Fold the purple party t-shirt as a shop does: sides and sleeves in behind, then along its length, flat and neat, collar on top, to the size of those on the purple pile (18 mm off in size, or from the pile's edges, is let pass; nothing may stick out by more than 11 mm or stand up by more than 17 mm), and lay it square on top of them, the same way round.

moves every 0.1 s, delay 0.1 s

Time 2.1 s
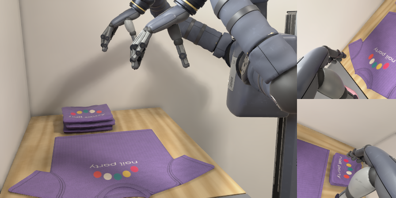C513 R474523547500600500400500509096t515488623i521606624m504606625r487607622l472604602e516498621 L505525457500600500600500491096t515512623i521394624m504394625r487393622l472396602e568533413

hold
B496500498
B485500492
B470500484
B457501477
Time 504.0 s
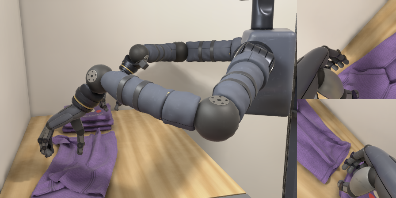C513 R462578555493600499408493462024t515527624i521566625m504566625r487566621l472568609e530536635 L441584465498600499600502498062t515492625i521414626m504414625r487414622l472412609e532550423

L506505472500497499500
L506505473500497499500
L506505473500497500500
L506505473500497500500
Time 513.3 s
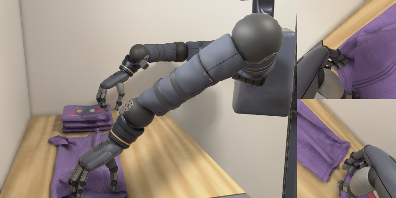C513 R462578556493600499408493462024t515527624i521566625m504566625r487566621l472568609e530536635 L464600444497600500598503522062t514492624i521414625m504415625r487414622l473412609e549509418

L500503499
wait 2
L501504500t502510500i500491500m500491500r500491500l500494498
L502503500t502513500i500490500m500489500r500489500l500492497
L504503500t502515499m500492500
L504503501t501511499l500497499
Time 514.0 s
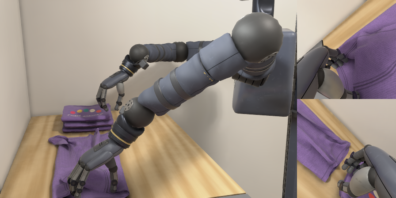C513 R462578556493600499408493462024t515527624i521566625m504566625r487566621l472568609e530536635 L464600444497600500598503522071t515495625i521409626m504409625r487409622l473408608e550509418

L504503501t500507498
L504503501t500503499i500501500r500502500l500501501
L504503501t499494501i500503500m500502500r500507500l500505502
Lt499487502i500506501m500503500l500505502
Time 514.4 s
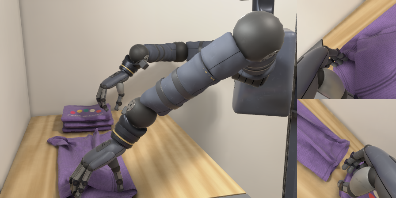C513 R462578556493600499408493462024t515527624i521566625m504566625r487566621l472568609e530536635 L466601444497600500598503522087t516507624i521405625m504404625r487404622l473404606e550508418

L502503500t499490502
Lt500493501i500502500r500502500l500502501
Lt500497500i500499499
Lt500498500
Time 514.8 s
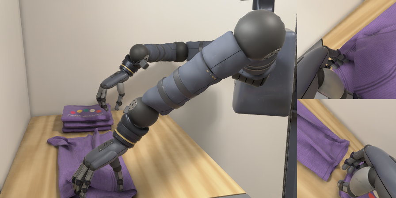C513 R462577556493600499408493462024t515527624i521566625m504566625r487566621l472568609e530536635 L467600445497600500598502522078t515502625i521411626m504407625r487411622l473409608e551507418

Lr500502500l500501500
Lm500501500l500502500
Lt500498500
L500502499t500490501i500504501m500503500
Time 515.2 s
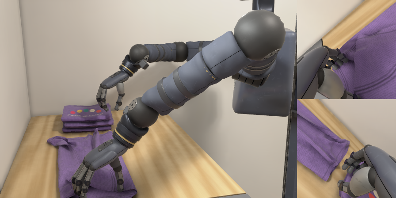C513 R462578556493600499408493462024t515527624i521566625m504566625r487566621l472568609e530536635 L467601445498600500598502522079t515502625i521409625m504407625r487412622l473411609e551507418

L500500499t500478501i499510501m500506500
L499496500t501466498i499516500m500509499r500501500
L499492501t502467496i500515499m500509499r500503500l500502500
L499488502499501500500t502471491i500519496m500516498r500509500l500509500
